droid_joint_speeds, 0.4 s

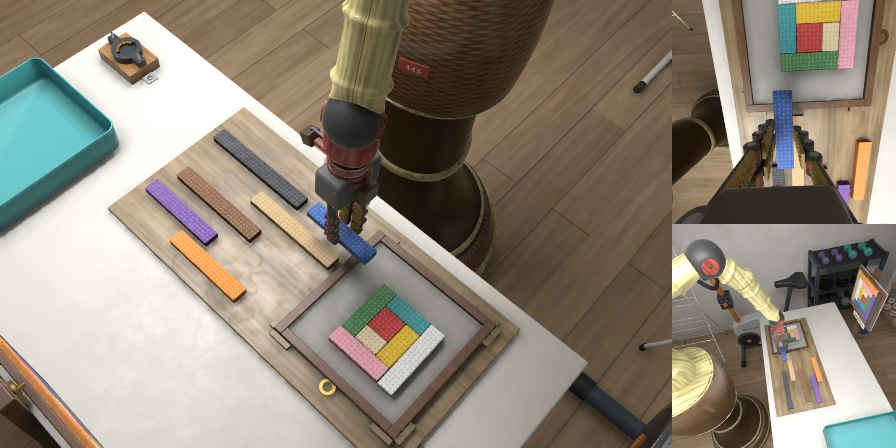R joints -2 27 41 91 -2 21 -67, 547 18 96, 0 -1 -100, 95 -32 0, 28. Torso joints 376. Base. Camera 1104 232 1093, -48 -19 -86, -42 90 3

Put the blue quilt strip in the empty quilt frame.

[-0.40, 0.14, -0.06, -0.18, 0.03, 0.08, 0.35, 0.84, 0.000, 0.000, 0.000, 0.000]
